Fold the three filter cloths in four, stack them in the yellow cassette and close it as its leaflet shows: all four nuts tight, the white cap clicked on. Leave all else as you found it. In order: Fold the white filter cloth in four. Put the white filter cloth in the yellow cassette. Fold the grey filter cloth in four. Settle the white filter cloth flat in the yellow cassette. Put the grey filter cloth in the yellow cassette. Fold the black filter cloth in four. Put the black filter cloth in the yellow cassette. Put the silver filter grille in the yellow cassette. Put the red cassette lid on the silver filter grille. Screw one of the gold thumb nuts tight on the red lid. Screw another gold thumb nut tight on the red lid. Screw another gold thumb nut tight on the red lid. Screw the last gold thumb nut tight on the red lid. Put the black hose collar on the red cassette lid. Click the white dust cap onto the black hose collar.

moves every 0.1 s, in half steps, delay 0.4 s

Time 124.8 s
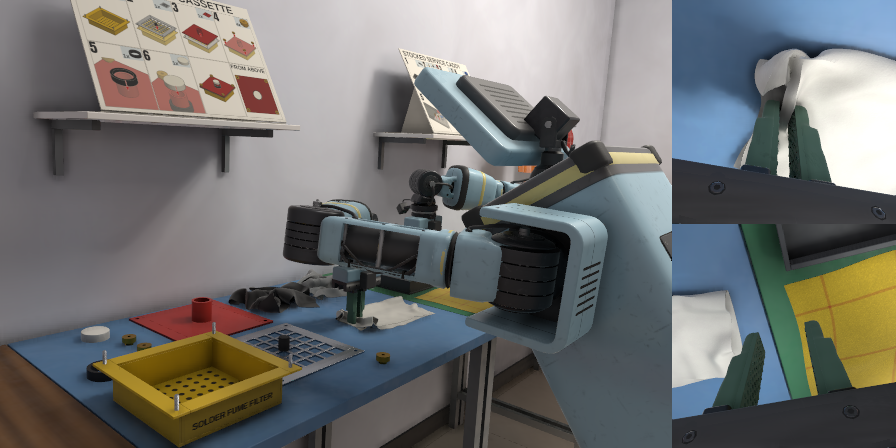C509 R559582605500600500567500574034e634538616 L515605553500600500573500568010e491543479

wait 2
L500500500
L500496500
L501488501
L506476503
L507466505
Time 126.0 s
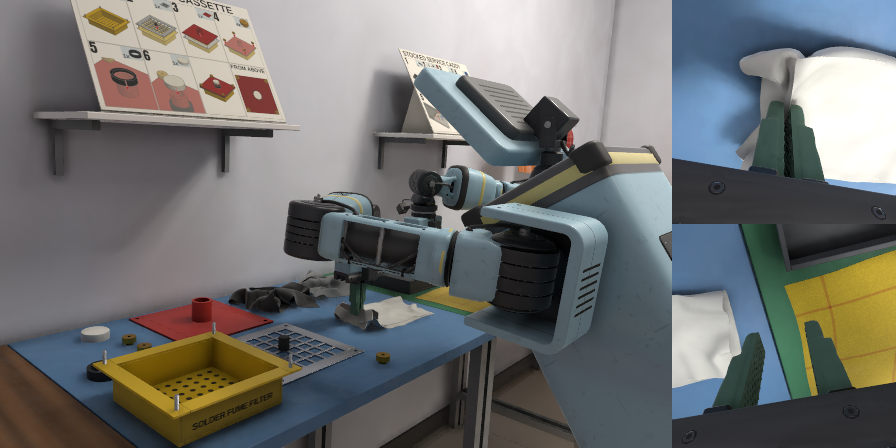C509 R559582605500600500567500574034e634538616 L516598554500600500573500568003e492540480

L505464506e508474509
L505470506
L504480504
L501486501
L500492500
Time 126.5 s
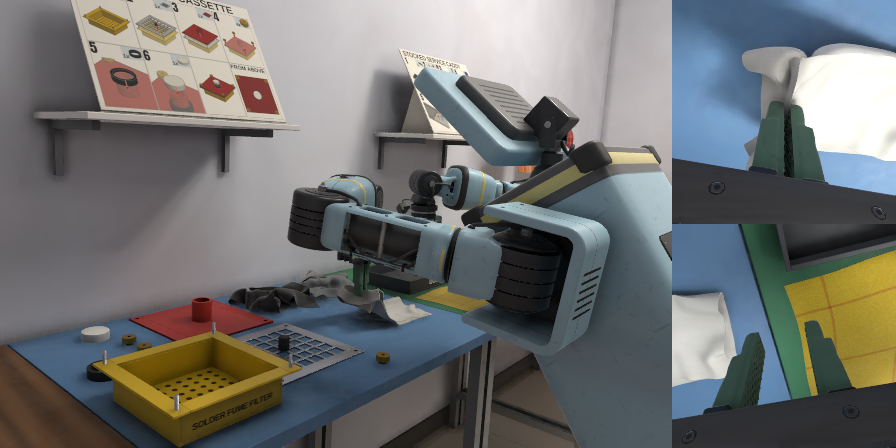C509 R559582605500600500567500574034e634537616 L518588555500600500572500569003e494534482

hold
hold
hold
hold
L500494500
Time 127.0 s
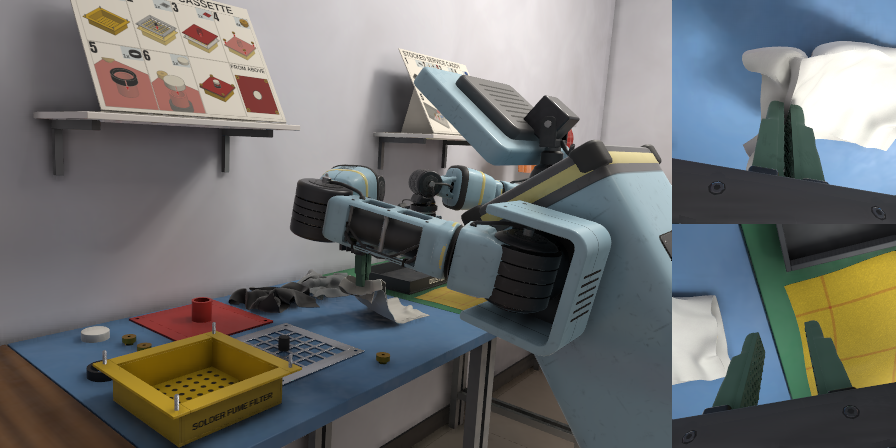C509 R559582605500600500567500574034e634537616 L519584556500600500573500569003e494532482

L503486500499498501500
L503478500
L503472500500498500500
L503464500
L504458502
L504456502500498500500
L503456500
L503456500500498500500
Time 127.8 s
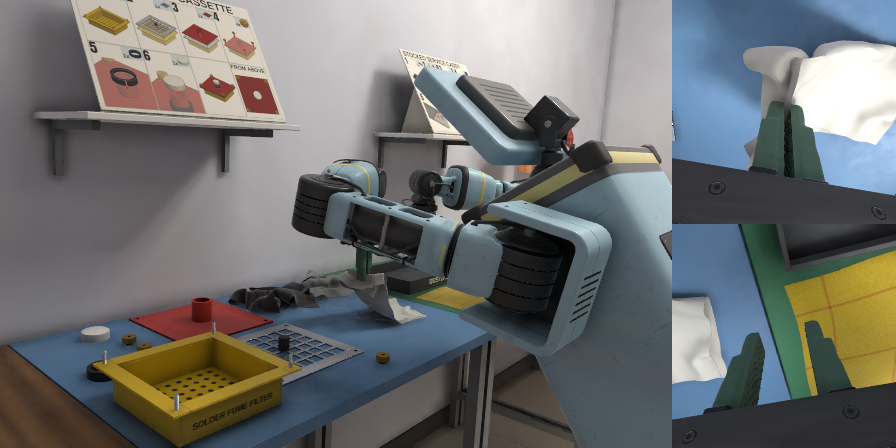C509 R559582605500600500567500574034e634537615 L519579556500600499572501570003e495529482

L502458496500498500500
L499458496500498500500e506474495
L495458491500496500500e505474493
L495460488e502480490
L492462485500498500500e501480489
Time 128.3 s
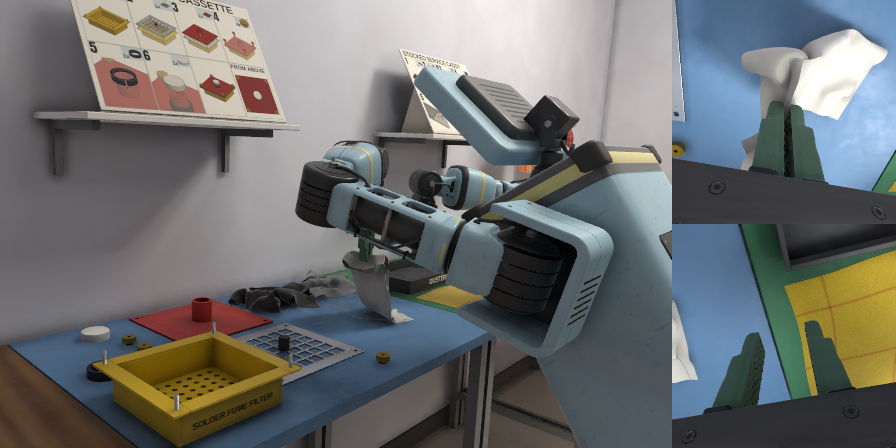C509 R559582605500600500567500574034e634537615 L520567556500600499571500571003e497524483

L490462482500498500500
L487464480500498500500
L486466478500498500500
L484466477500498500500
L487472480
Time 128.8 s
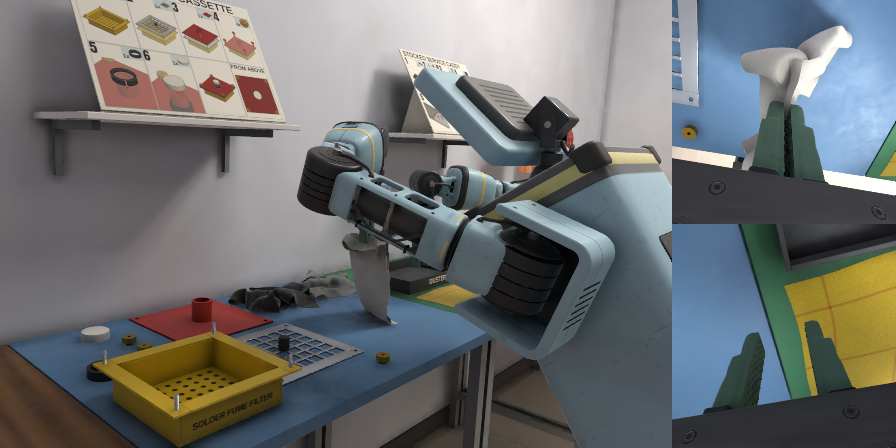C509 R559582605500600500567500574034e634537616 L519556553500600500569500572003e497518480

L488476484500498500500
L492482488
L495488491
L497494494
hold
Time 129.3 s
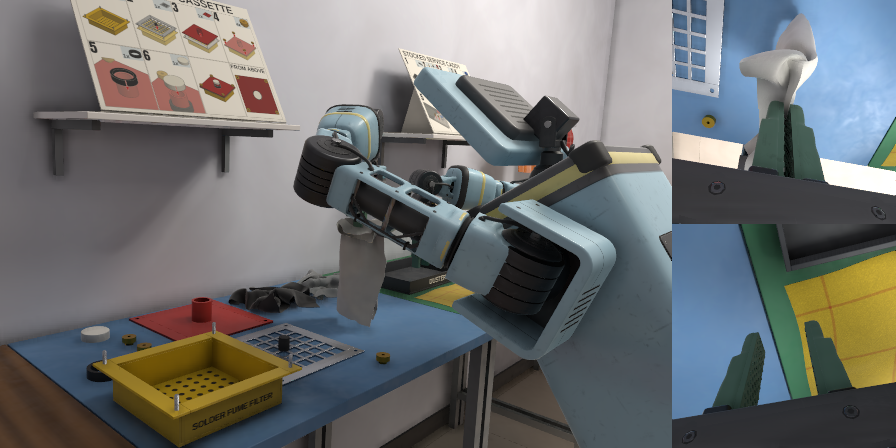C509 R559582605500600500567500574034e634538616 L515548547500600500568500574003e496515475

hold
hold
hold
hold
hold
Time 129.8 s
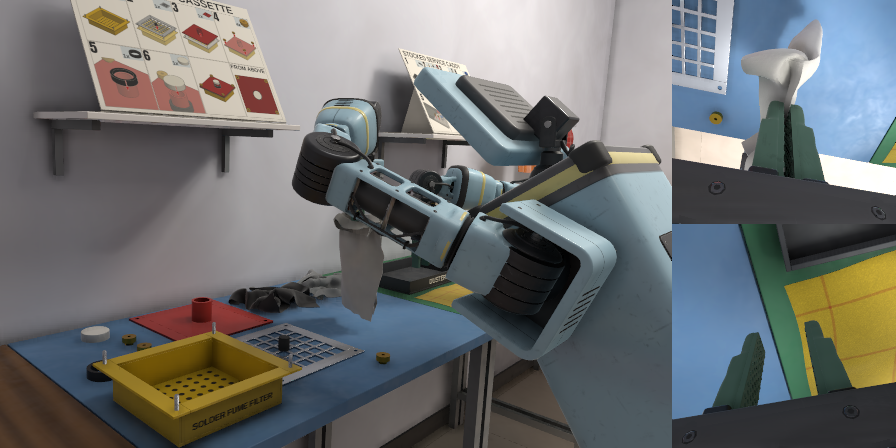C509 R559582605500600500567500574034e634538616 L514546546500600500567500574003e496514474

hold
hold
L501504501
L503510503
L504518504
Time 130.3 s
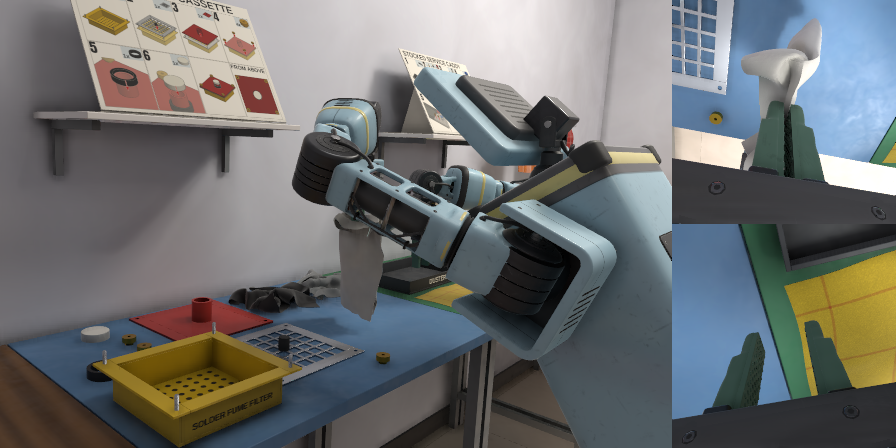C509 R559582605500600500567500574034e634538616 L514546546500600500567500574003e496514474

L504522504
L505526509500498500500
L509528513
L513528515
L516528518e506504516
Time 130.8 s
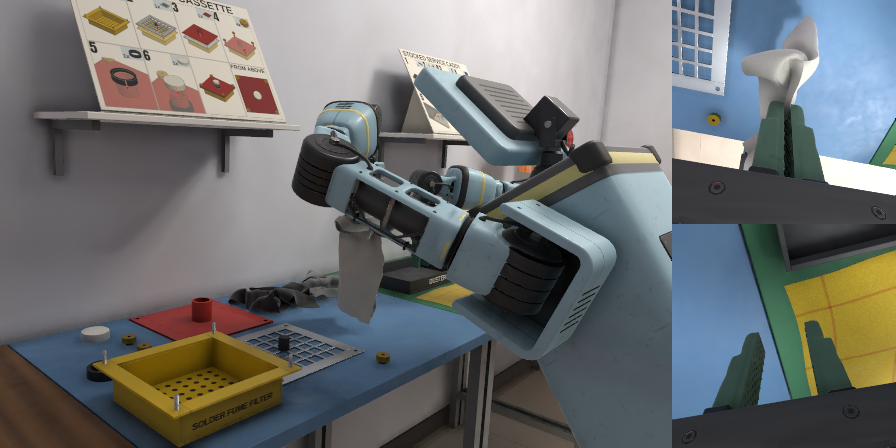C509 R559582605500600500567500574034e634538616 L514548547500600500567500574003e495516475

L517526519
L519524521
L519524521
L519524521
L517524519
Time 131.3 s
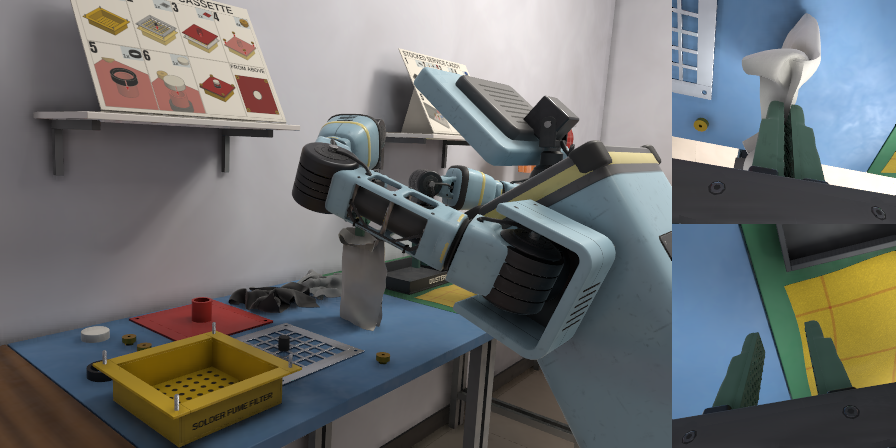C509 R559582605500600500567500574034e634538616 L518556550500600500567500574003e496518478

L517524519
L516524521
L519524521
L517526519
L517526519
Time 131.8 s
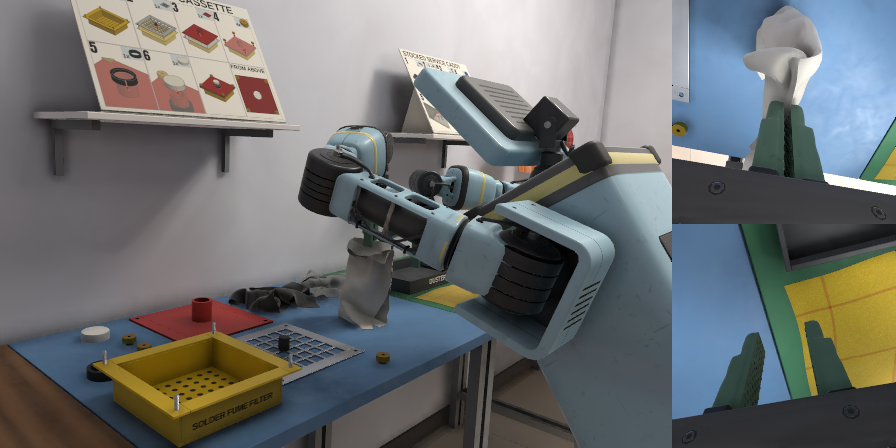C509 R559582605500600500567500574034e634538616 L523562556500600500567500574003e498521484

L516526518
L516528518
L516528518
L515528519e512508519
L516528518e513506520
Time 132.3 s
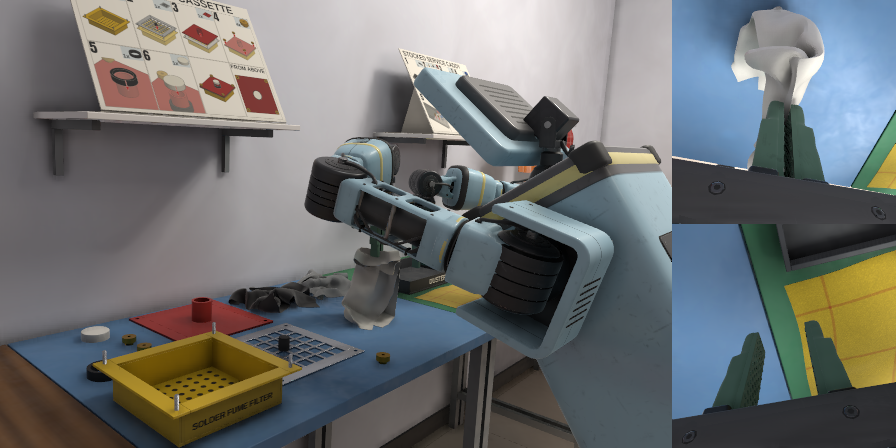C509 R559582605500600500567500574034e634538616 L527569561500600500567500574003e501525489

L515528516
L515528516
L516528518
L516528518
L516528518
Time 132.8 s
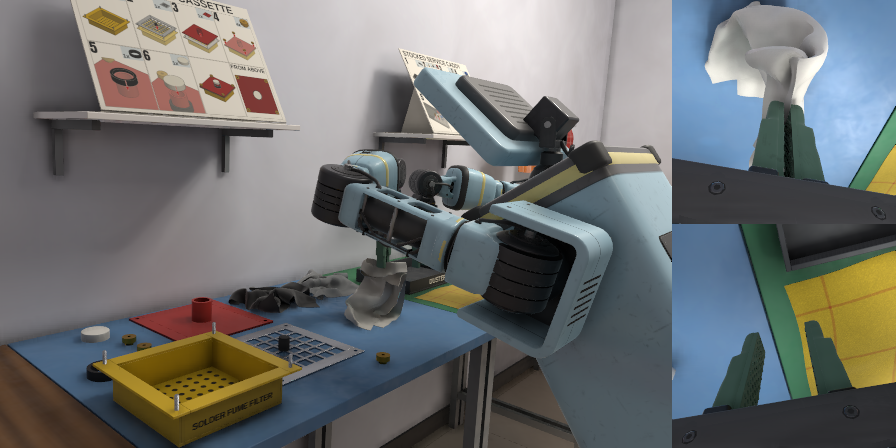C509 R559582605500600500567500574034e634537616 L532576566500600500567500574003e504528494

L513524515
L511518512
L508514509
L504510507
L504506504
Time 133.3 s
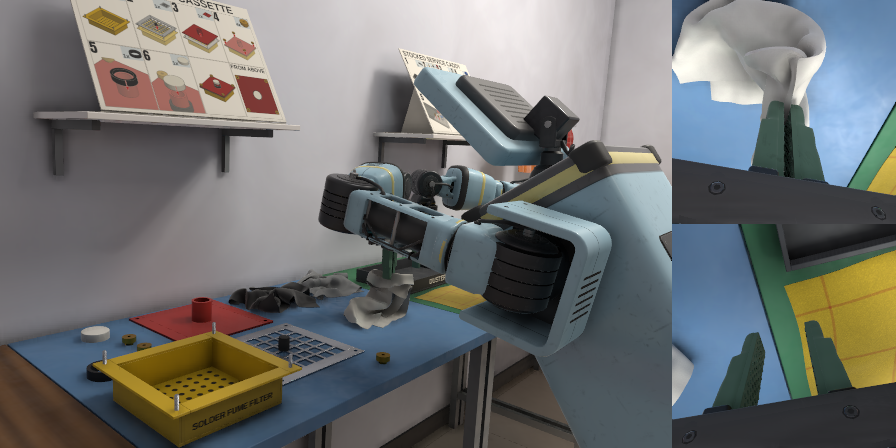C509 R559582605500600500567500574034e634538616 L536584570500600500567500574003e507532499

L501502501
hold
hold
hold
hold
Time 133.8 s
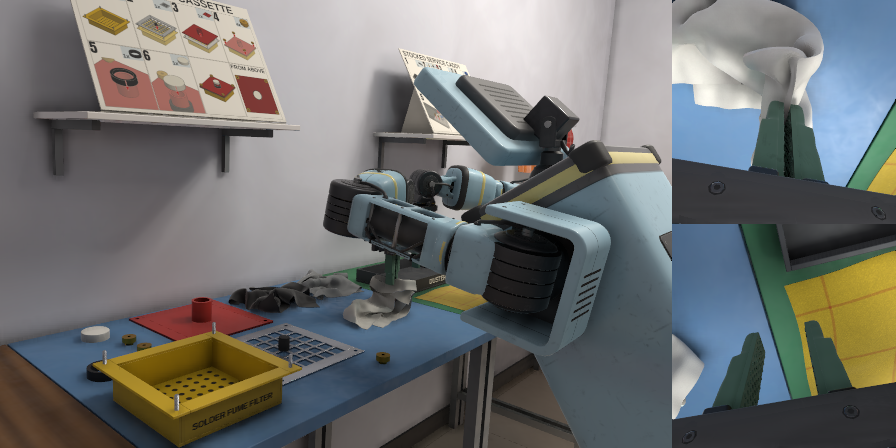C509 R559582605500600500567500574034e634538616 L538587572500600500567500574003e508533500

hold
L499494499
L496486496
L492478491
L489474488
L487466485
L485458484e494472487
L487456482
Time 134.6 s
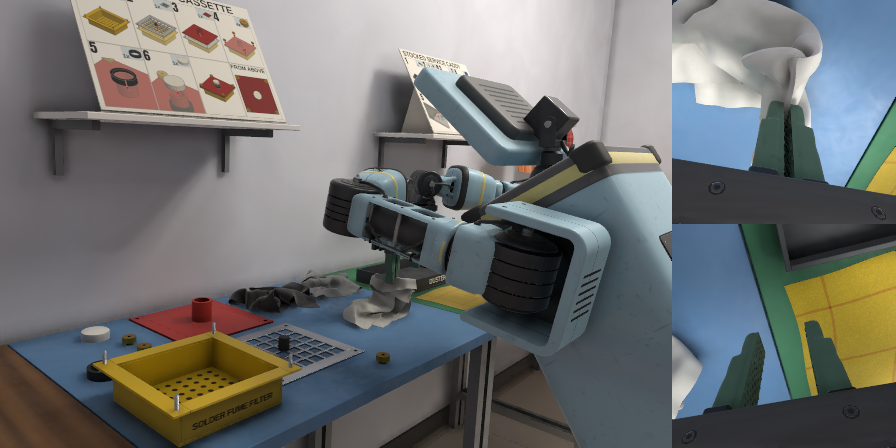C509 R559582605500600500567500574034e634538616 L537585572500600500567500574003e507532499

L485458481
L484456482
L484456482
L484458482
L484460482
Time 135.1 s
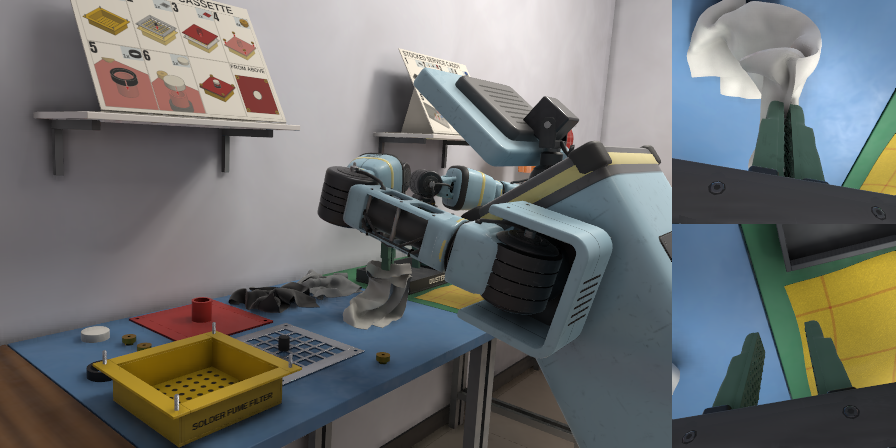C509 R559582605500600500567500574034e634538616 L533575567500600500567500574003e505526495

L483460481
L480460478
L479464476e493478480
L479464476e493476477
L480464475
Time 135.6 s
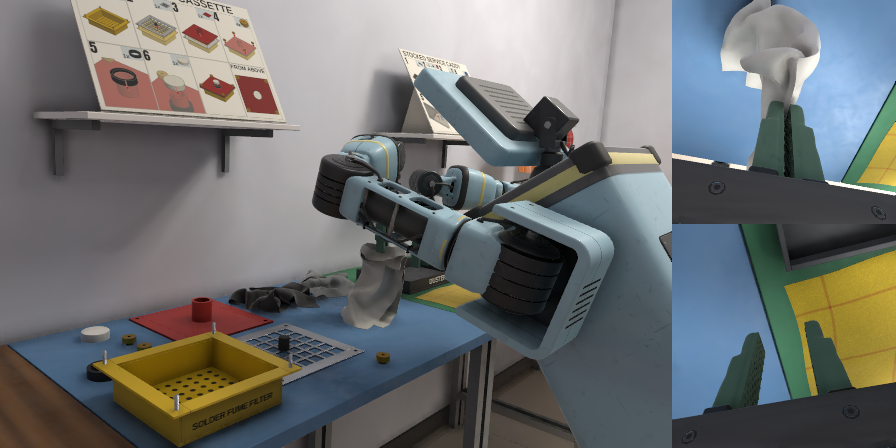C509 R559582605500600500567500574034e634538616 L529564563500600500567500574003e503521490

L477466475
L476466473
L475468472
L475470472
L475474472
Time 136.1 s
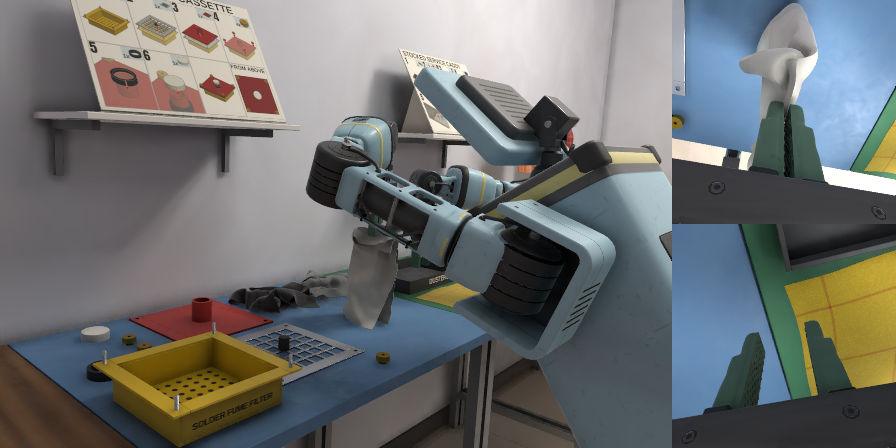C509 R559582605500600500567500574034e634538616 L523554556500600500567500574003e500516483

L473480470
L471486467
L469492466
L471496465
L473500467e487498468
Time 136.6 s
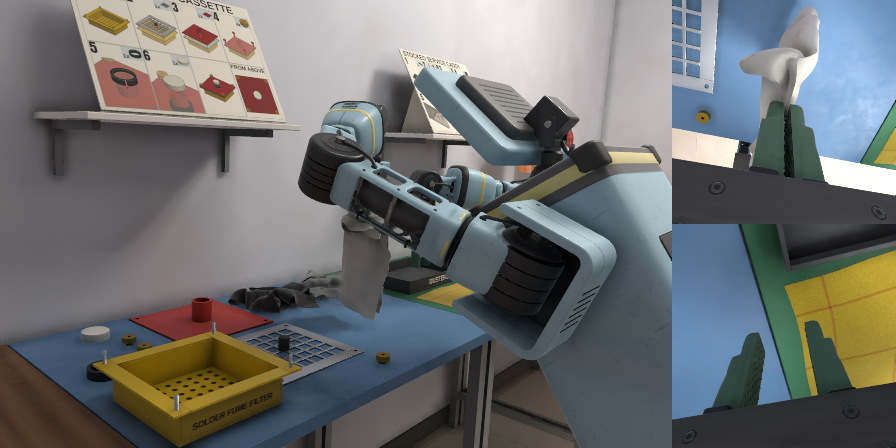C509 R559582605500600500567500574034e634538616 L516546549500600500567500574003e497514476

L477500475
L483500481
L488500487
L493500493
hold
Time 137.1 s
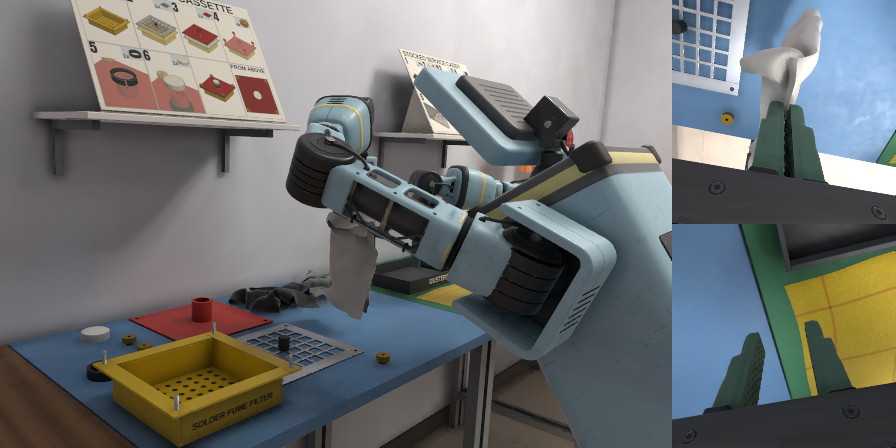C509 R559582605500600500567500574034e634538616 L508544540500600500567500574003e493515467

hold
hold
hold
hold
hold
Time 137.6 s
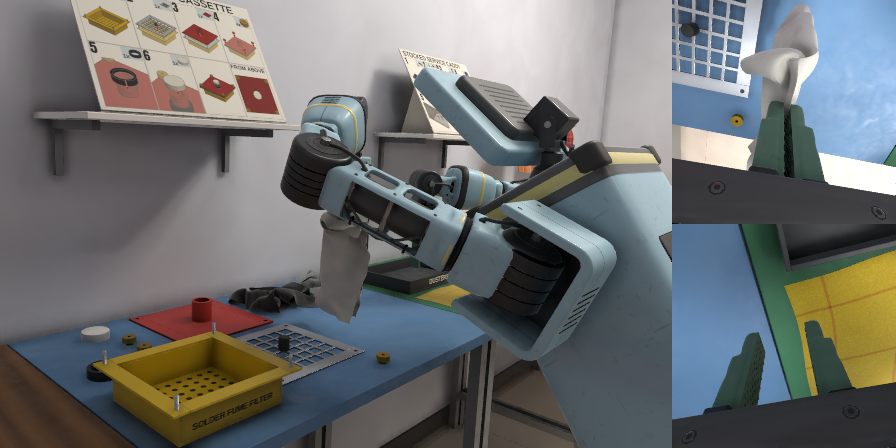C509 R559582605500600500567500574034e634538616 L506544537500600500567500574003e492515465

hold
hold
hold
hold
L500502500499502501500
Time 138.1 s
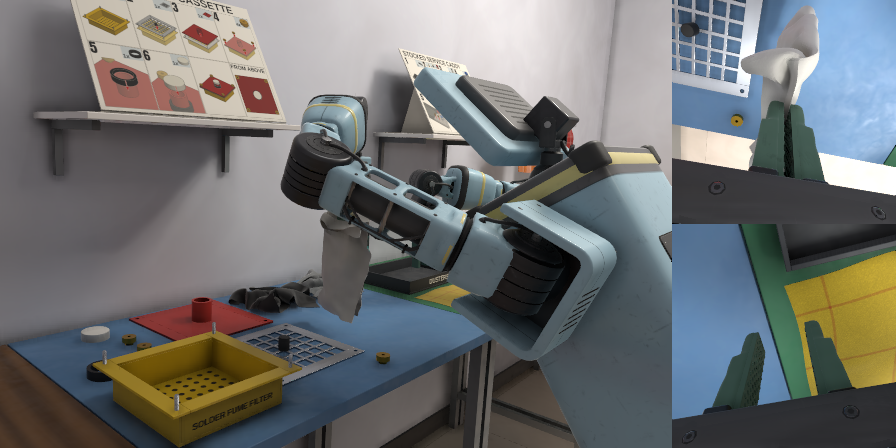C509 R559582605500600500567500574034e634538616 L506544538500600500567500574003e492515466

L500504500497502503500
L501508501496500504500
L501510501496500504500e507488505
L503514503494500505500e510482505
L503514503493500507500e511484512
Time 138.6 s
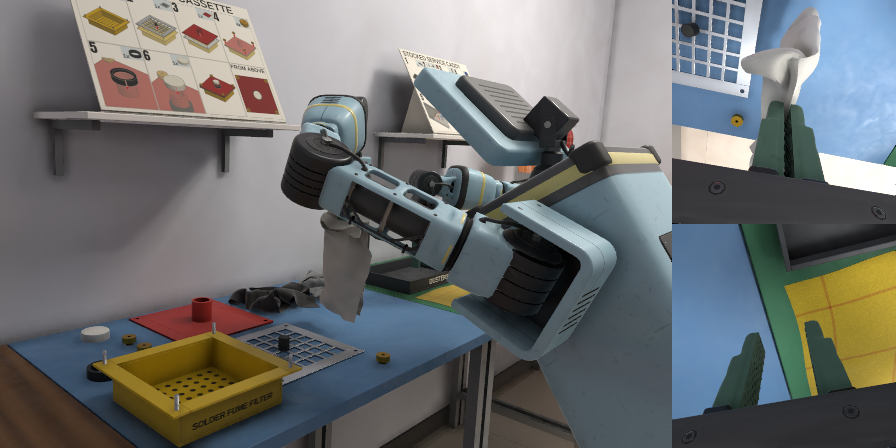C509 R559582605500600500567500574034e634538616 L506544538499600499567501574003e492515466

L504516504491500508500e510492520
L504516507491500508500e510496520
L507514510491500508500
L511512512491500508500
L515512514493500507500
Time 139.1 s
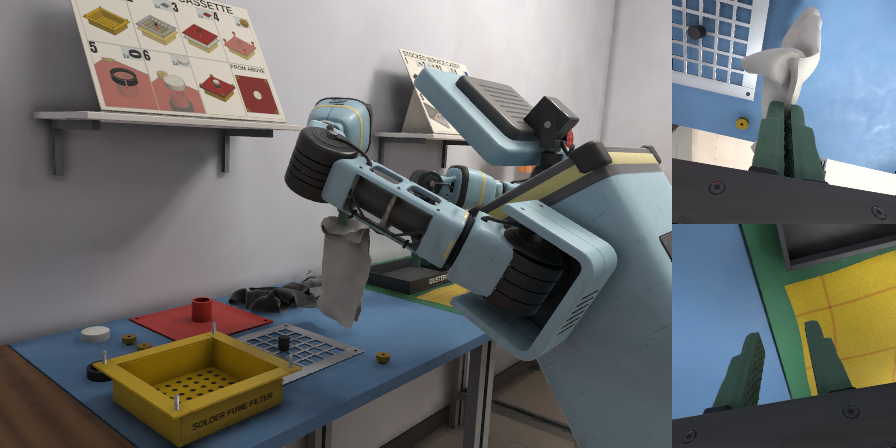C509 R559582605500600500567500574034e634538616 L507548538494600493567509574003e495512469

L518512516493500507500
L516512518493500507500
L516512521493500507500
L517510519493500507500e525486531
L517510519493500507500e531476528
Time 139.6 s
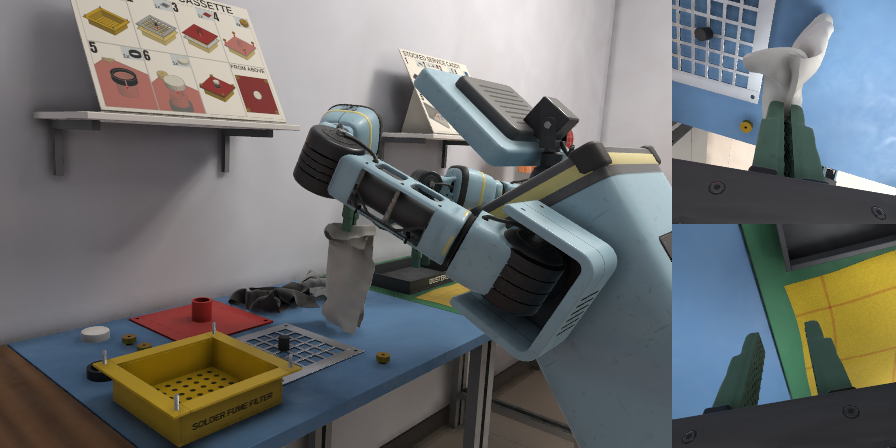C509 R559582605500600500567500574034e634538616 L510551541487598486566519572003e498512476

L517510519493500507500e530484530
L517512519493500507500
L517512519493500507500
L517514519494500505500
L517514519494500505500
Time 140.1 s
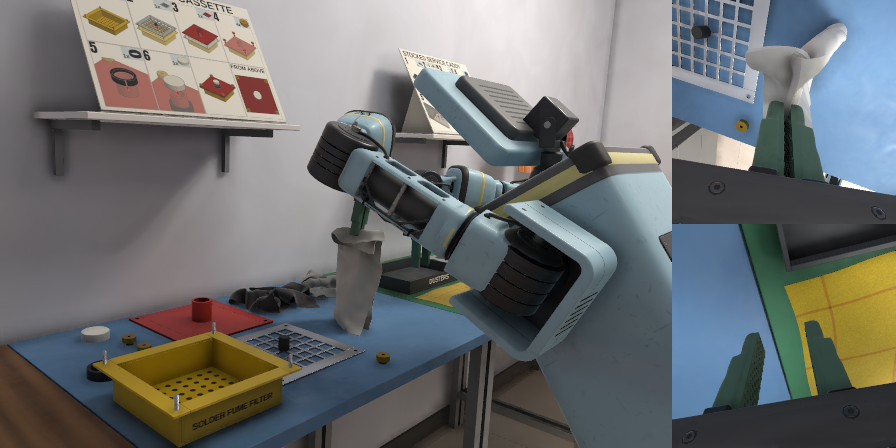C509 R559582605500600500567500574034e634538616 L514554546481596479565528571003e505509484

L516512518494500508500
L515510516495500507500
L512510513496500504500
L508508509
L505504506497500503500
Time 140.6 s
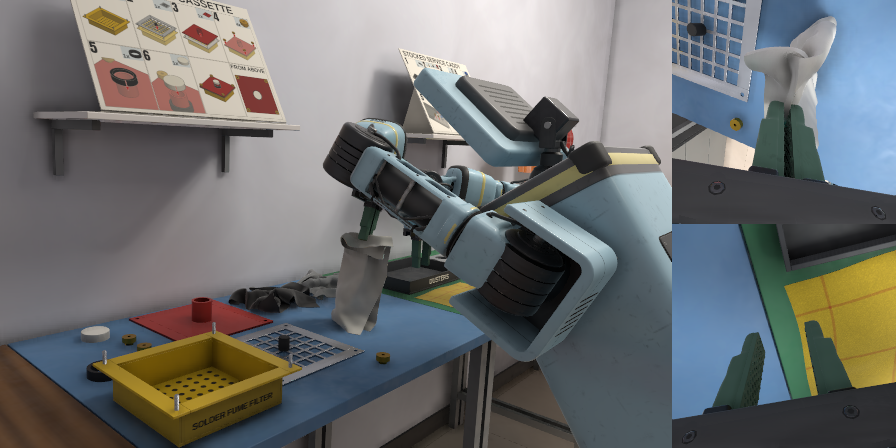C509 R559582605500600500567500574034e634538616 L519558552476593473563536569003e511510493

L504502504
hold
hold
hold
hold
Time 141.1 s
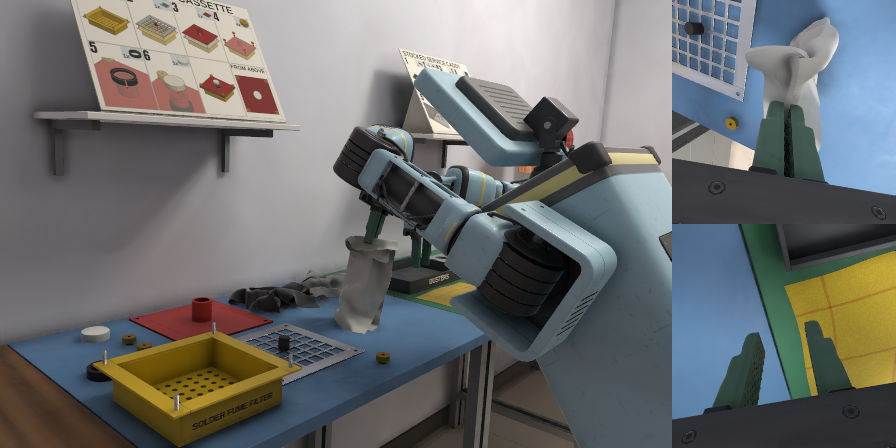C509 R559582605500600500567500574034e634538616 L522560554473591470562541568003e514511497

hold
Le496508501
Le490520504
Le488526505
R501500501 L501502501
R504500504 L504504504
R507500507 L508506509
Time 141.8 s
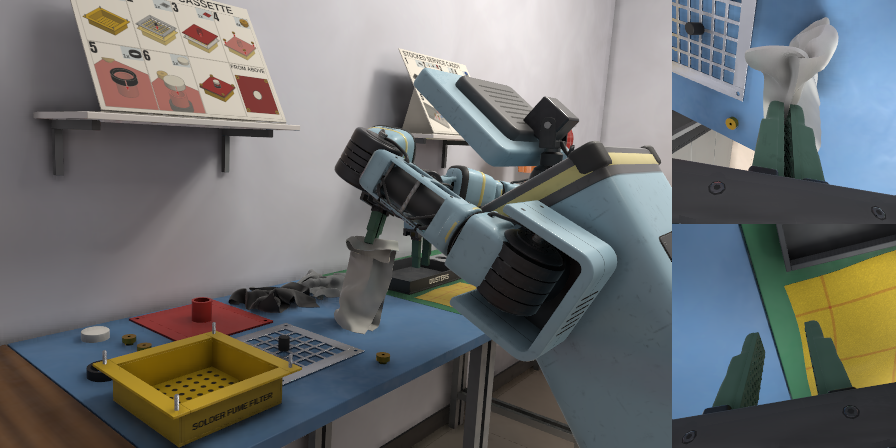C509 R559582605500600500567500574034e634538616 L522560555473591470562541567003e513513497

R509500510 L511510512
R512500513 L513514515
R515500514 L516514518
R516500515 L517514519
R515500516 L519516521
